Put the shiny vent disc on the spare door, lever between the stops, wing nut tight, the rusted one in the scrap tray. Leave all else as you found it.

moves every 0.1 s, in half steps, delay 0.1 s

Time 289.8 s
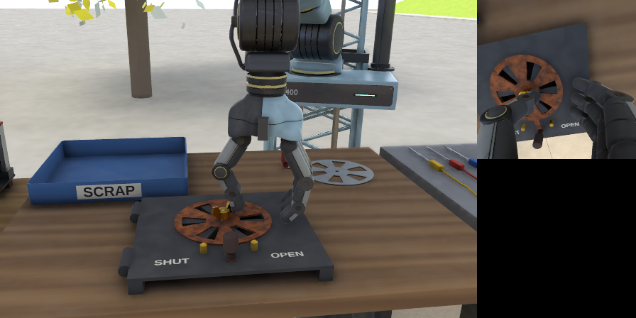C519 R509576421500600500599500489056t500459676i530538678m500538678r470538678e514444518

R436500501
R443500473
R467500449
R497500438t500497501
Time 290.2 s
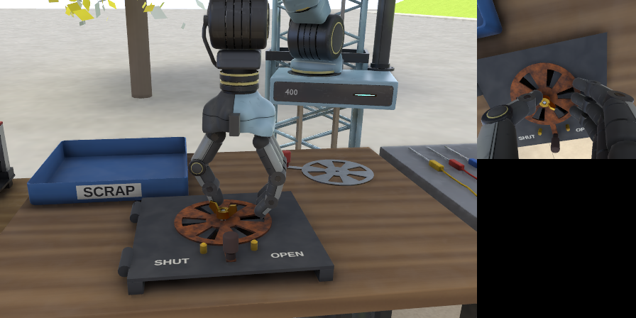C519 R498576423500600500599500488053t500462675i530538678m500538678r470538678e508445520

R531500445
R551500464t500498500
R562500497e521492497
R558498526
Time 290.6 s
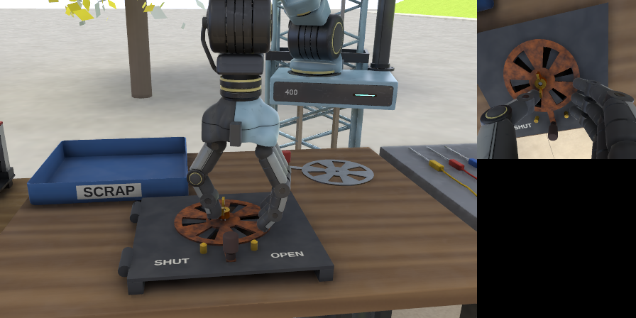C519 R502576412500600500599500488058t500457676i530538678m500538678r470538678e510451513

R536498551t500503499
R508498563t500504499
R473498557t500503500
R450500537
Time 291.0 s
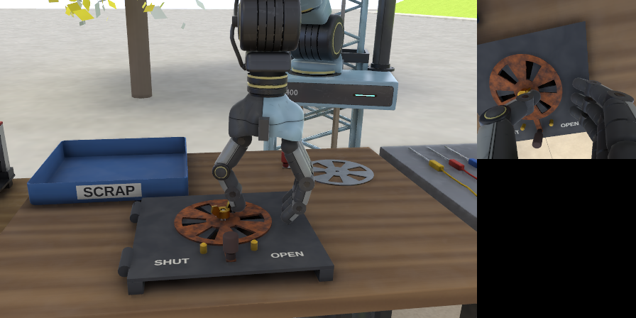C519 R509576420500600500599500488057t500458676i530538678m500538678r470538678e513444518

R440500506
R441500483
R457502482
R472504493
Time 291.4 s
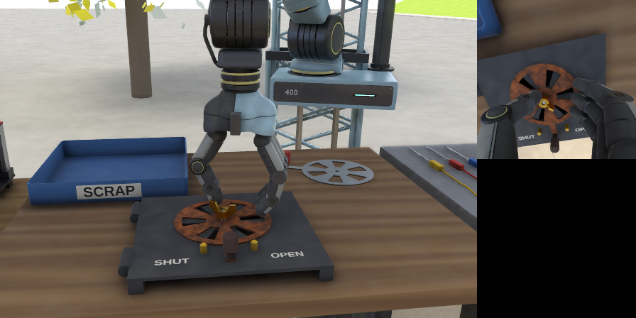C519 R498576423500600500599500488055t500460676i530538678m500538678r470538678e508444520

R481500491
R484500482
R491502484
R497502494
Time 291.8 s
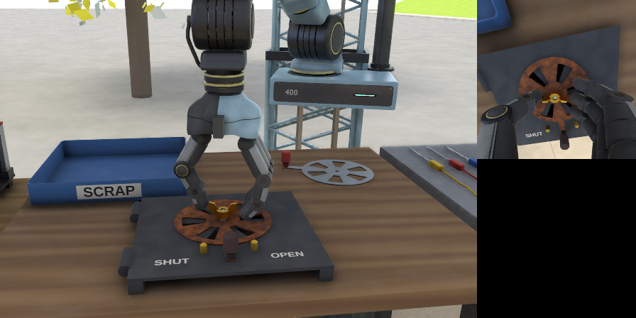C519 R493576421500600500599500488055t500460676i530538678m500538678r470538678e506447519

hold
hold
hold
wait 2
R499500499500494500500t500503500i500497500m500497500r500497500
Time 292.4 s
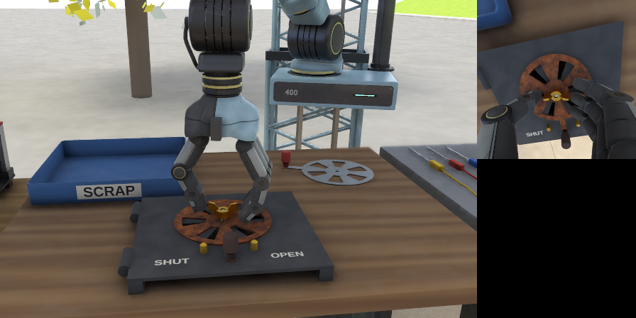C519 R493577420500600500599500488055t500460676i530538678m500538678r470538678e505448518

R499500499500488500500t500507500i500493500m500493500r500493500
R499500499t500510500i500490500m500490500r500490500
Rt500501500i500500501m500500501r500500501
Rt500502499i500501500m500500499r500501500
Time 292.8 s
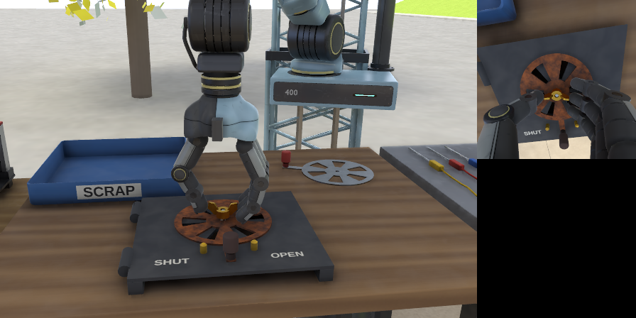C519 R493577420500600500600500493046t500465676i530532678m500534678r470532678e505448518

Rt500505498i500501499m500497498r500501499
Rm500497499
R500498500t500506499i500497500m500495500r500497500
R500492500i500498500r500498500
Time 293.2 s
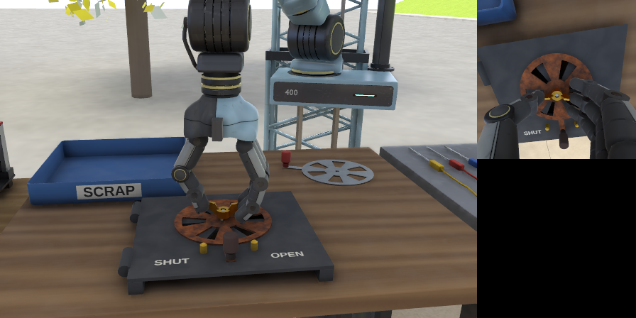C519 R493577419500600500600500493045t500466675i530532677m500535678r470532677e505448518

R500486500m500494499
R503478500i500498500m500493499r500498500
R504474499500504500500t500505499m500492498
R514482495500514500500
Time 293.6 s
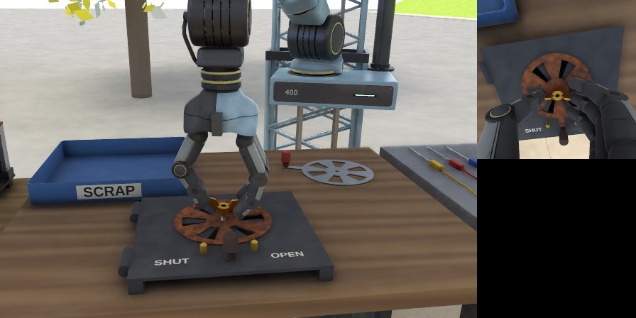C519 R493574419500600500600500493045t500467675i530530677m500535678r470530677e505447519

R529494487500526500500
R553502479500544500500r500499500
R571502471501562501500
R582504466501574501500
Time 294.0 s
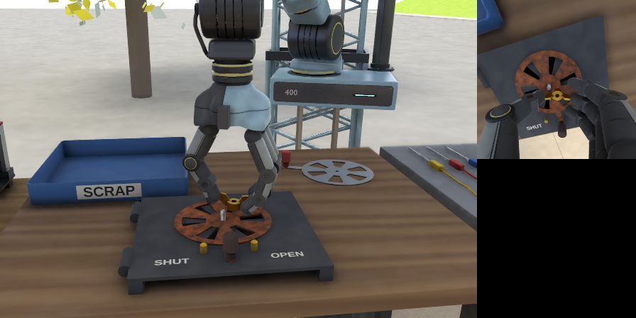C519 R499572417500600500597500475044t500467675i530529677m500535678r470529677e510446517

R584504464500576500500
R572506470500564500500
R558510477500550500500
R535520488500532500500
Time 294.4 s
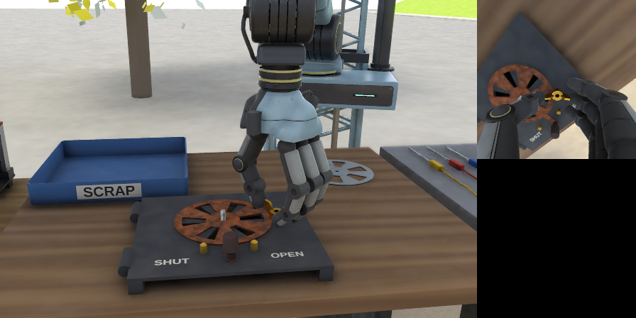C519 R515573410500600500572500431044t500467675i530529677m500535678r470528677e524447510

R516526494499516499500
R504524499
R500518500
hold
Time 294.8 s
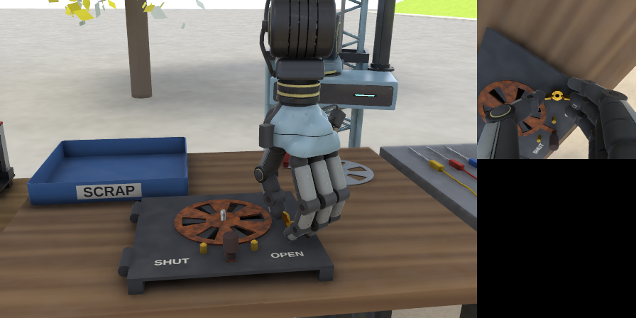C519 R520578408500600500561500420044t500467675i530529677m500535678r470528677e527449507

hold
hold
Rt500503500m500496500
Rt500500499m500499500
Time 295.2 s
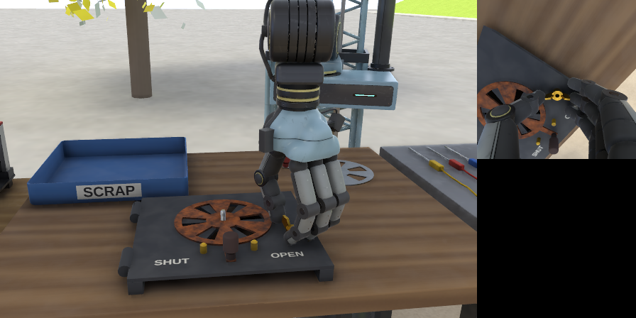C519 R520579408500600500561500421044t500467675i530529677m500535678r470528677e527450507

R500500500t500499500i500501500m500501500r500501500
hold
Rt500499500i500502500m500501500r500502500
R500498500t500498500i500502500m500501500r500502500
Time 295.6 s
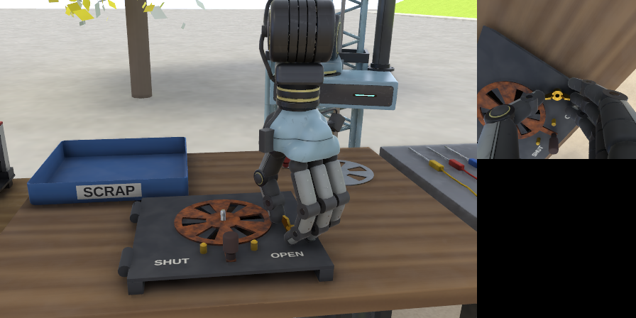C519 R520579408500600500561500421047t500466675i530530678m500536679r470529677e527450507

R500490500t500496500i500504500m500504500r500504500
R500478500m500503500
R499460499501502501500i500505500m500501499r500505500
R493446495501504501500r500504500
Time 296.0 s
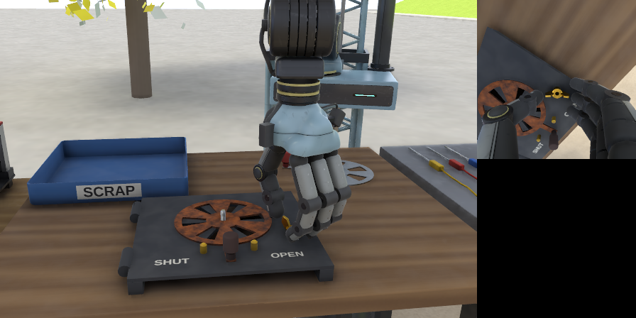C519 R520576408500600500561500421053t500462675i530533678m500539679r470533678e527449508

R480448483503512503500m500498499
R463460471507524505500m500499500r500502500
R446480455511536506500t500499500
R432494443513544505500
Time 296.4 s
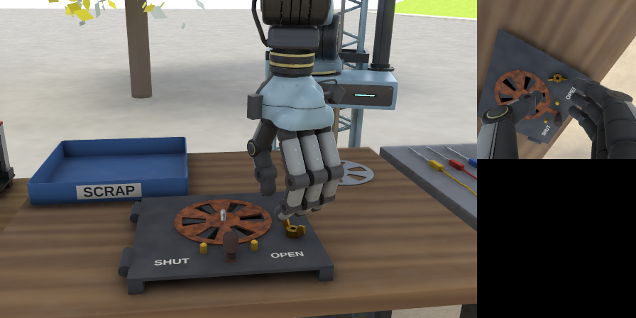C519 R515566404498600503551504414053t500462675i530536678m500538678r470536678e529448508

R428500444513546505500
R432502449513542505500
R448502458510534505500
R460504468507524502500
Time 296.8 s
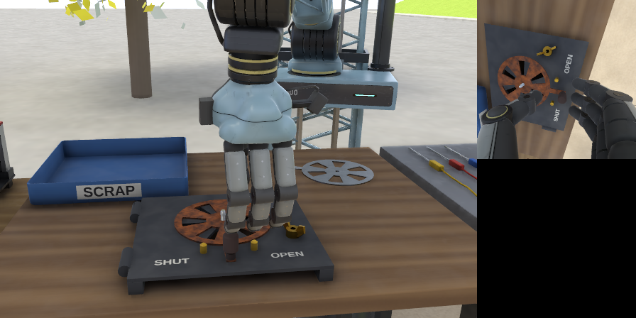C519 R501565393497599513522513403053t500461675i530536678m500538678r470537678e527467496

R475502482504514502500
hold
R499500499
hold
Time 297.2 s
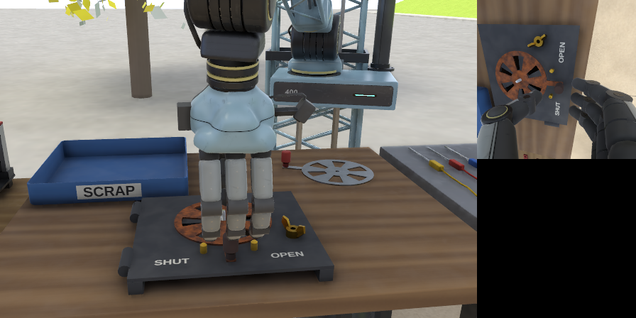C519 R497566390498599516513516402053t500461675i530536678m500538678r470537678e525479490

hold
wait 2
R500506500t500502500i500498500m500497500r500498500
R500514500t500504500i500496500m500496500r500496500
R500526500m500496500
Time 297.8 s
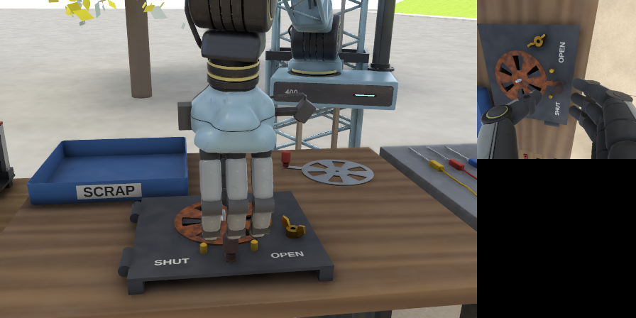C519 R497566390498599516513516402052t500461675i530536678m500537678r470536678e525479490

R500534500t500504500i500496500m500496500r500496500
R500540500t500504500i500496500m500496500r500496500
R501540501t500504500i500496500m500496500r500496500
R501532501t500504500i500496500m500496500r500496500
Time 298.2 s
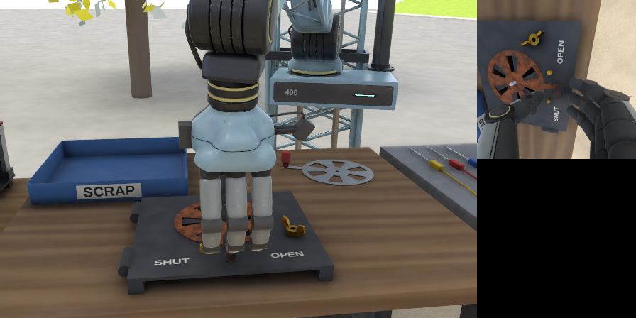C519 R497573390498599516513516402043t500466675i530531678m500532678r470532678e525481489

R500520500t500504500i500496500m500496500r500496500
Rt500504500i500496500m500496500r500496500
Rt500504501i500496501m500496501r500496501
Rt500504501i500496501m500496501r500496501
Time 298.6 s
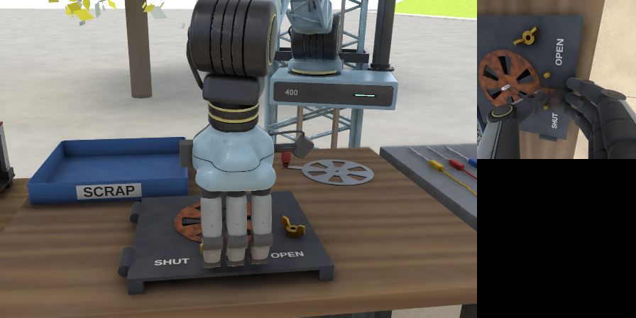C519 R497578390498599516513516402034t500470675i530527678m500527678r470527677e525483488

Rt500504500i500496500m500495500r500496500
Rt500505500i500494500m500494500r500494500
Rt500505500i500494500m500494500r500494500
Rt500505500i500495500m500494500r500495500
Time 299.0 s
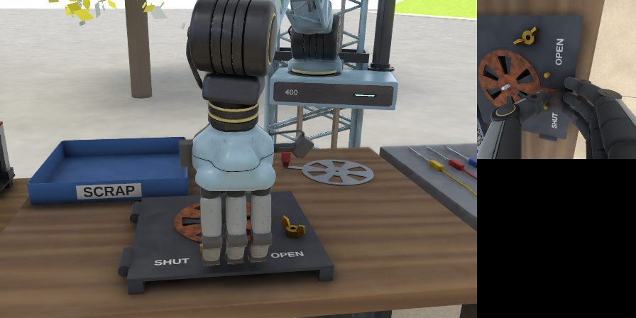C519 R497577390498599516513516402024t500475676i530522678m500522678r470522678e525483489

Rt500501500i500494500m500499500r500494500
R501500501i500494500r500495500
Ri500494500r500495500
Ri500494500m500499499r500494500
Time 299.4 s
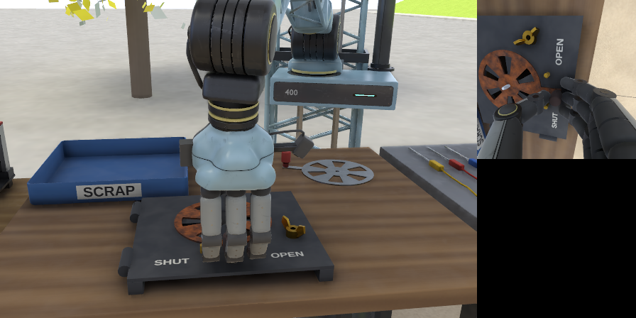C519 R497577390498599516513516402021t500476676i530515678m500520679r470515678e525482489

Ri500494500r500494500
R499500501r500494500
R500500503t500511496i500496498m500493498r500496498
Rt500521491i500492495m500488496r500493495
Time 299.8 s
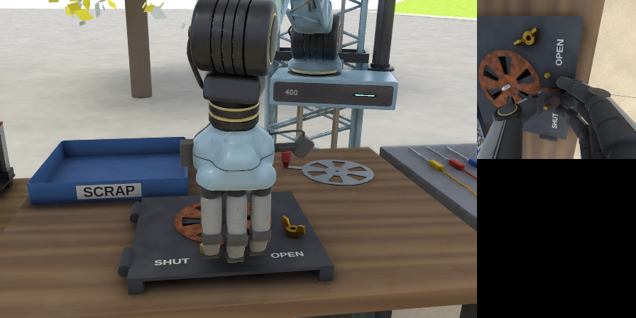C519 R497577390498599516513516402021t500476676i530508679m500521678r470508678e525482489

R500500503t500527488i500489494m500483494r500490494
hold
Rm500480493
R500498500i500497499m500478492r500497499
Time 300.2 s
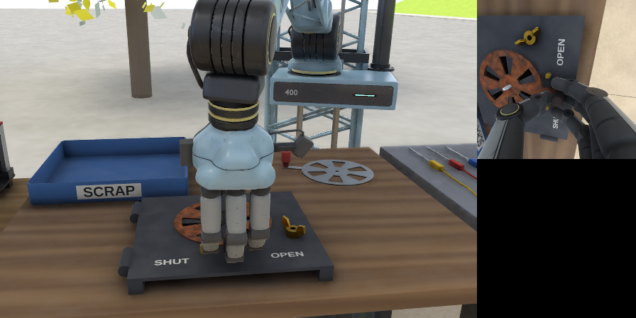C519 R497577391498599515513516402017t500482675i530498673m500522679r470499673e525481489

hold
R500492500m500477492
R500482500
R500464500
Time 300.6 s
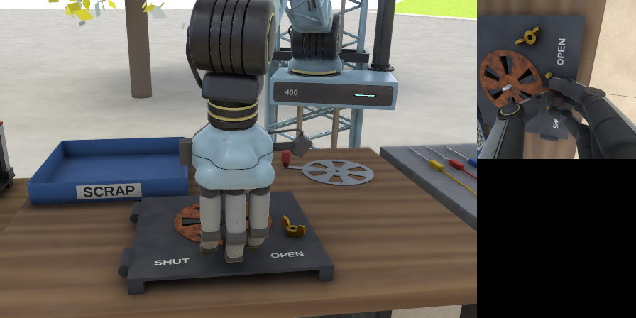C519 R497577391498599515513515402016t500483675i530495672m500523679r470496672e524481489

R501450499
R501442499
R503442497
R501456499
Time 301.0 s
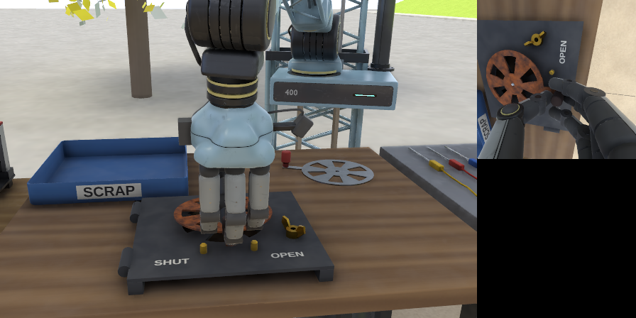C519 R497569391498599515513515402017t500482675i530495672m500522678r470496672e525477491

R500470500
hold
hold
R501498501503502500500m500475491
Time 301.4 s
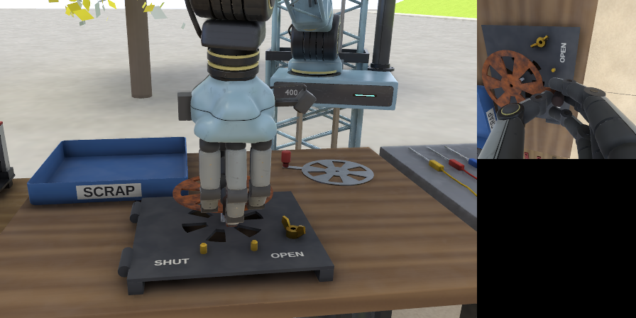C519 R497563390498599515513515402017t500483675i530495672m500523679r470496672e525476491

hold
R500496500503500500500
hold
hold
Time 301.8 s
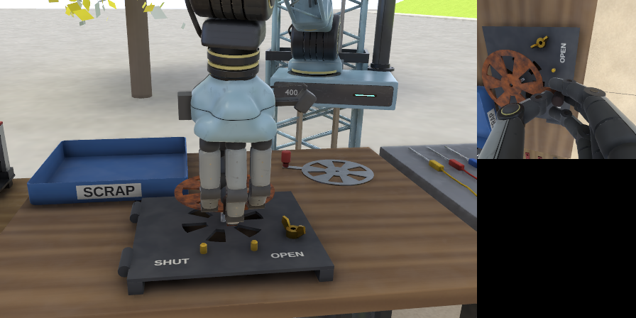C519 R497563390498599515513516402017t500483675i530495672m500523679r470496672e525476491

R500498503
hold
R498498504
R489498512503504500500
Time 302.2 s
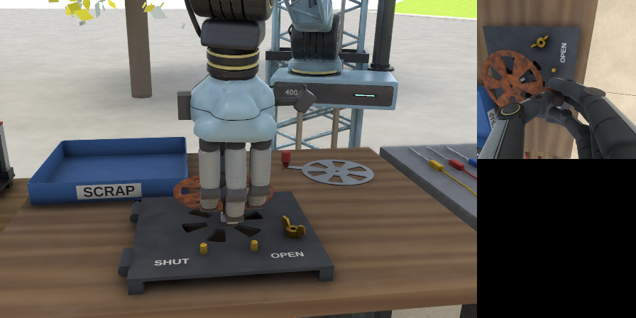C519 R497563391498599516513516402017t500483675i530495672m500523679r470496672e525476491

R473498527503510500500
R448498553503518500500
R425498576501524501500
R408498595501530501500
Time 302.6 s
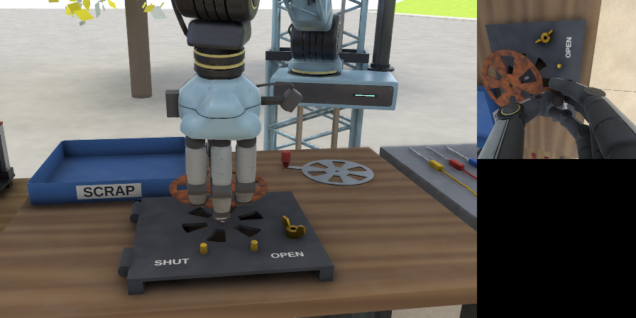C519 R492563396499599516506516402017t500483675i530495672m500523679r470496672e522472494

R402498603501532499500
R400500604501534499500
R399500605503534500500
R401500608503534500500
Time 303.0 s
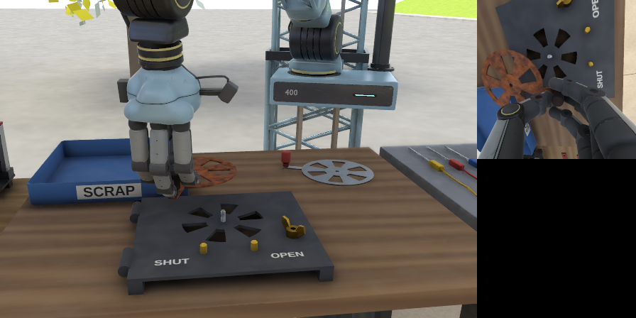C519 R472564416503599515484516403017t500483675i530495672m500523679r470496672e513458506

R400500610504534499500
R401498611504534499500
R400498610503534500500
R402500613503532500500
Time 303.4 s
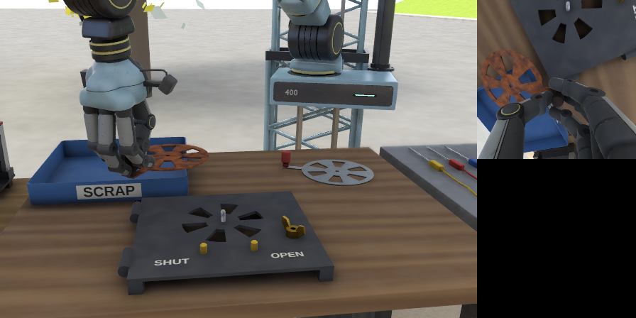C519 R451564439507599515460516410017t500483675i530495672m500523679r470496672e505450517

R402500613503532500500
R408500607501532499500
R420498597501528499500
R441498572503520500500
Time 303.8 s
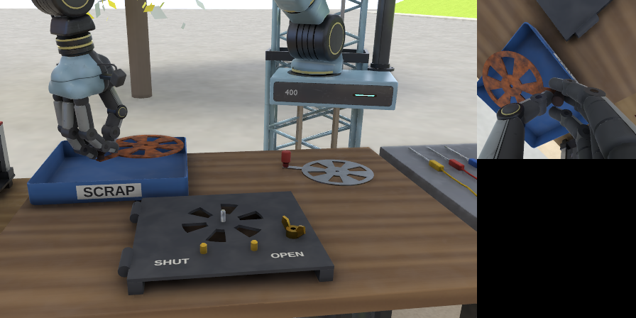C519 R431565462510599513440516422017t500483675i530495672m500523679r470496672e496445528

R462500545503514500500
R483500520t500521490m500474491
hold
hold
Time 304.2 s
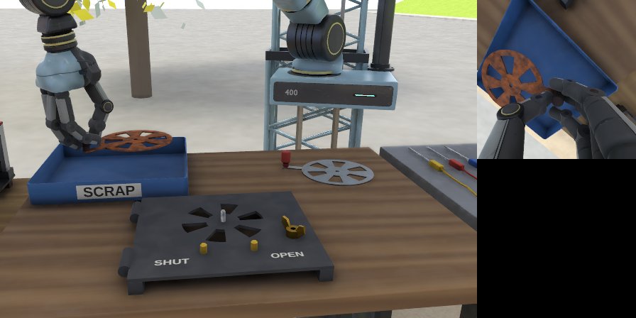C519 R421565473511599512432516429017t500483675i530495672m500523679r470496672e492444532

R503498497503500497500
hold
hold
R500496500
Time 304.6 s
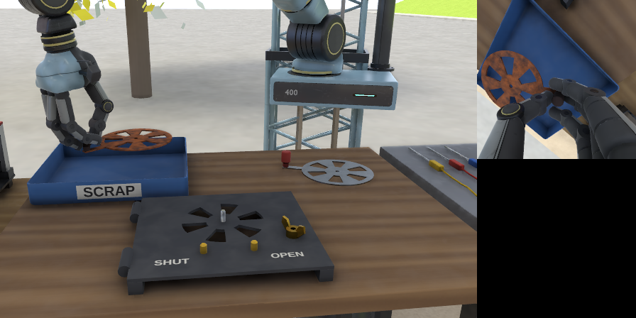C519 R422565473512599512432517429017t500483675i530495672m500523679r470496672e492445532

hold
hold
hold
R501506501
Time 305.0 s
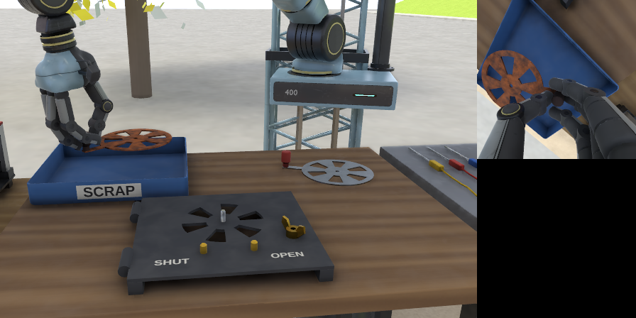C519 R422565473512599512432517429017t500483675i530495672m500523679r470496672e492445532

R503518500
R504538502
R504550502499500499500
R506558503
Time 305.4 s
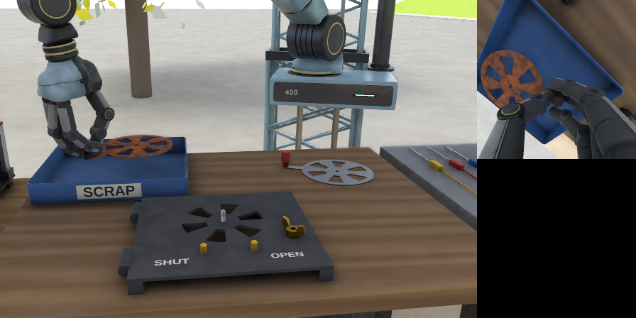C519 R422571473512599512432517429017t500483675i530495672m500523679r470496672e491446531

R506558503
R504544502
R503526500t500520491i500499500m500473490r500499500
R501508501
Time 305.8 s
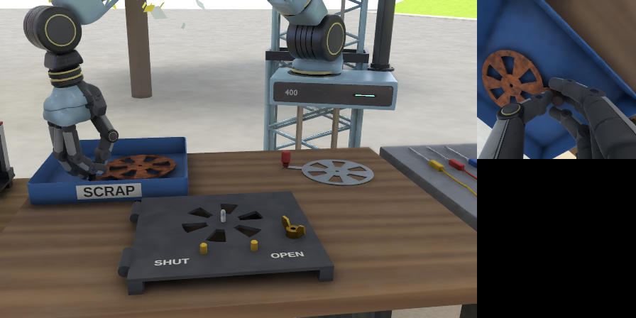C519 R423581473512599512432517429017t500483675i530495672m500523679r470496672e489450529

R501502501
hold
hold
R501500501501500501500t500511496m500486496
Rt500500499m500499500
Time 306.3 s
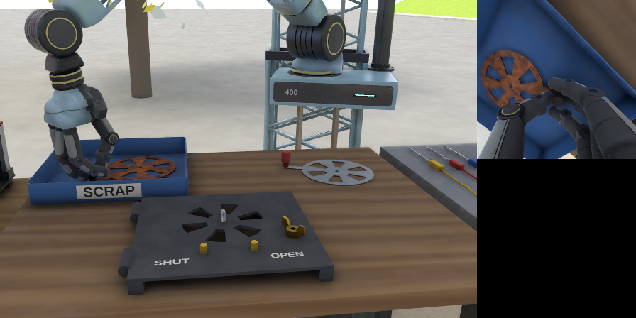C519 R423582473512599511432516429017t500483675i530494672m500523679r470495672e489451528

Rt500499500i500501500m500501500r500501500
hold
Rt500500499i500502500r500502500
Rt500499499i500502500m500501499r500502500
Rt500495500i500506501m500504500r500506501
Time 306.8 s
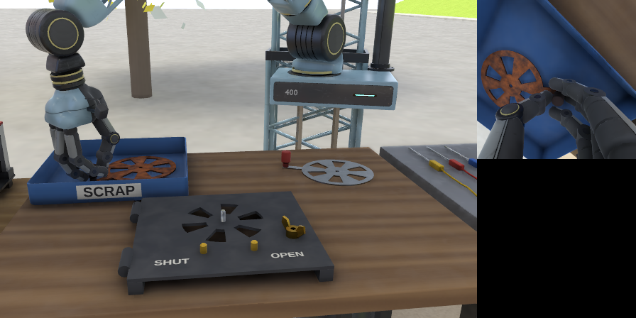C519 R423582473511599512432516429021t500481675i530495672m500525679r470497672e489451528

Rt500490500i500518504m500508499r500518504
Rt500488501i500524505m500509500r500520505
R500496500t500488500i500521504m500509499r500521504
R500484500t500488501i500522503m500509500r500522503
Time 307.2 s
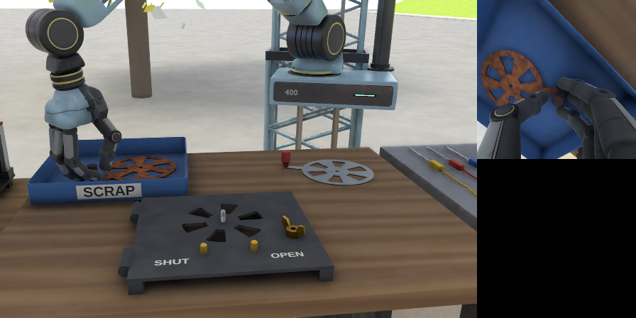C519 R423582473511599512432516429039t500471676i530515676m500533679r470514676e489451528

R500468500t500492500i500516501r500517501
R503446500t500496500i500511501m500502500r500511501
R506432500500502500500t500499500
R524440505500508500500t500501500m500498500
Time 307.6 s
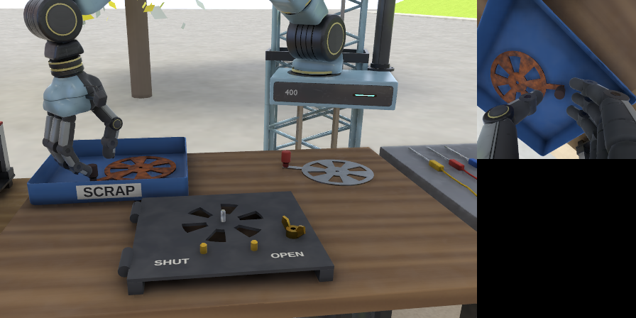C519 R423574473511599512432516429054t500462676i530533678m500540678r470533678e491448530

R546464512500514500500i500501500m500497500r500501500
R577486522500522500500m500497500
R601496528500528500500i500501500m500497500
R615500531500532500500m500497500
